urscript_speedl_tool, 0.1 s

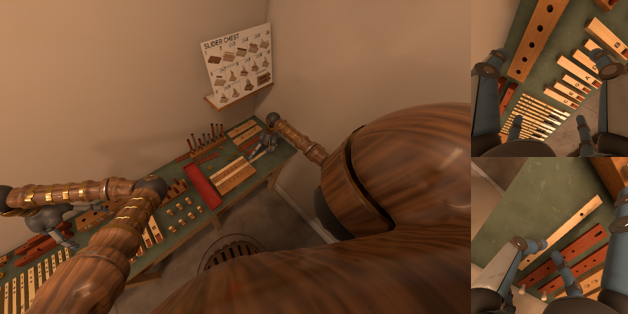R 214 908 674, 0 100 0, -62 0 79, 18, tips 0 -19 179, 146 0 158, 0 19 179, -146 0 157. L -703 736 151, 0 100 0, 91 0 42, 195, tips 0 110 179, 110 0 179, 0 -110 179, -110 0 179. Base. Head -25 56. Camera 1717, 0 83 55, 100 0 0

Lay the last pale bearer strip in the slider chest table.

speedl(in_tool([0.001, -0.005, 0.076, 0.00, 0.00, 0.00]), a=5) # right
rq_move(231) # right
set_thumb([0.000, 0.000, 0.000]) # right
set_index([0.000, 0.000, 0.000]) # right
set_middle([0.000, 0.000, 0.000]) # right
set_ring([0.000, 0.000, 0.000]) # right
speedl(in_tool([0.000, 0.000, 0.000, 0.00, 0.00, 0.00]), a=5) # left
rq_move(0) # left
set_thumb([0.000, 0.000, 0.000]) # left
set_index([0.000, 0.000, 0.000]) # left
set_middle([0.000, 0.000, 0.000]) # left
set_ring([0.000, 0.000, 0.000]) # left
set_base([0.000, 0.000, 0.00])
set_head([0.00, 0.00])
